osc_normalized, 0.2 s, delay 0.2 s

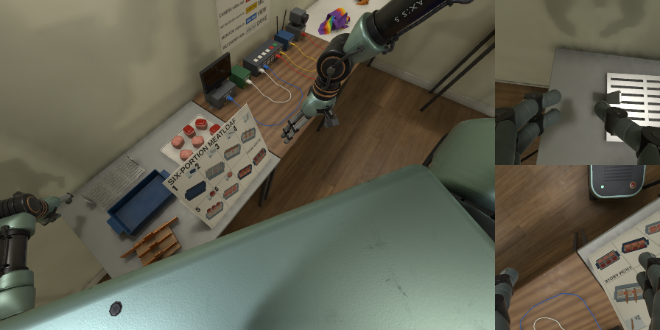R 400 -326 332, 0 0 -100, 0 100 0, 126, tips 0 -75 146, 12 74 147, -12 74 147. L 529 558 109, 37 26 -89, 58 -81 0, 35, tips 0 27 145, 12 -25 147, -12 -25 147. Base. Camera 113 -21 818, 43 -16 -89, -35 -94 0

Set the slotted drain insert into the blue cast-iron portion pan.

[0.002, -0.002, -0.001, 0.000, 0.000, 0.000, -1.00, 0.000, 0.000, 0.000, 0.000, 0.000, 0.000, 0.000, 0.000, 0.000, 0.074, -0.095, -0.105, 0.000, 0.000, 0.000, 0.66, 0.000, -0.018, 0.000, 0.000, 0.017, 0.000, 0.000, 0.017, 0.000, 0.000, 0.000, 0.000]
